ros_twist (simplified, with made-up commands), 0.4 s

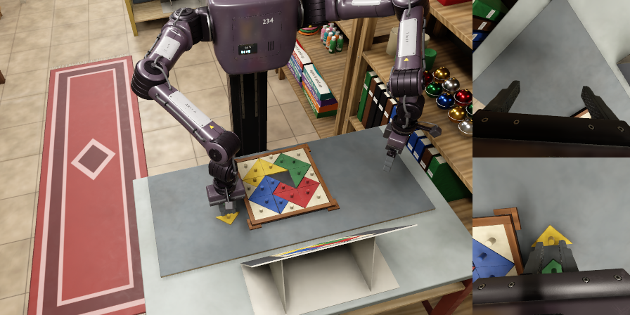R 559 -190 55, 0 0 -100, 7 -100 0, 24. L 538 347 160, 0 0 -100, 75 -66 0, 100. Base. Camera 1328 -243 1153, -67 8 -74, 17 98 -5

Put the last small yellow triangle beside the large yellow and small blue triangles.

right_twist: {linear: {x: 0.000, y: 0.000, z: -0.008}, angular: {x: 0.00, y: 0.00, z: 0.00}}
right_gripper: {position: 0.024}
left_twist: {linear: {x: 0.000, y: 0.001, z: 0.000}, angular: {x: 0.00, y: 0.00, z: 0.00}}
left_gripper: {position: 0.100}
cmd_vel: {linear: {x: 0.000, y: 0.000}, angular: {z: 0.000}}
